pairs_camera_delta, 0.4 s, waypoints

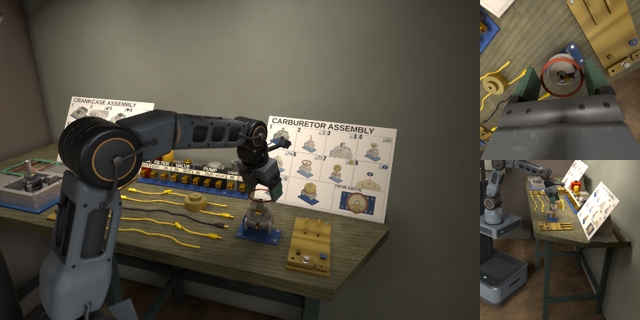R 66 79 817, 25 76 60, 72 27 -64, 75. Base. Camera 514, 2 -93 -37

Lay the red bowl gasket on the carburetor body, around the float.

position x=-1 y=+5 z=+2 rotation rx=-0.1 ry=-0.2 rz=+0.1 grip=-2 | base forward=+0 left=+0 turn_left=+0.0
